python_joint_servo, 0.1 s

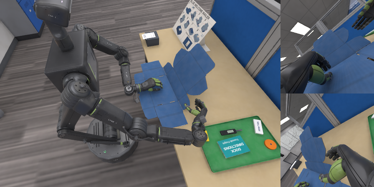R joints 46 24 -4 37 97 -81 -5, 598 -227 904, -23 95 -20, 97 21 -11, 60, tips 15 9 125, 21 84 125, 4 85 125, -12 85 122, -27 83 111. L joints 42 14 -102 93 -46 -94 107, 473 -3 804, 78 4 -63, -63 -5 -78, 10, tips 15 -35 124, 21 -61 126, 4 -60 125, -12 -61 122, -28 -63 109. Torso joints 414. Base. Camera 271 -638 1664, 5 58 -81, 98 -19 -7
right.servo_j([0.801, 0.417, -0.063, 0.654, 1.685, -1.422, -0.079])
right.gripper.move(0.060)
right.move_thumb(0.015, 0.009, 0.125)
right.move_index(0.021, 0.084, 0.125)
right.move_middle(0.004, 0.085, 0.125)
right.move_ring(-0.012, 0.085, 0.122)
right.move_little(-0.027, 0.083, 0.111)
left.servo_j([0.741, 0.250, -1.772, 1.632, -0.811, -1.644, 1.860])
left.gripper.move(0.010)
left.move_thumb(0.015, -0.035, 0.124)
left.move_index(0.021, -0.061, 0.126)
left.move_middle(0.004, -0.060, 0.125)
left.move_ring(-0.012, -0.061, 0.122)
left.move_little(-0.028, -0.063, 0.109)
torso.move(0.414)
base.move(0.000, 0.000, 0.000)

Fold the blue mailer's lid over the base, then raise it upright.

right.servo_j([0.803, 0.417, -0.063, 0.650, 1.685, -1.423, -0.081])
right.gripper.move(0.061)
right.move_thumb(0.015, 0.010, 0.125)
right.move_little(-0.028, 0.087, 0.110)
left.servo_j([0.732, 0.251, -1.782, 1.617, -0.804, -1.638, 1.864])
left.gripper.move(0.044)
left.move_thumb(0.009, -0.001, 0.125)
left.move_middle(0.004, -0.059, 0.125)
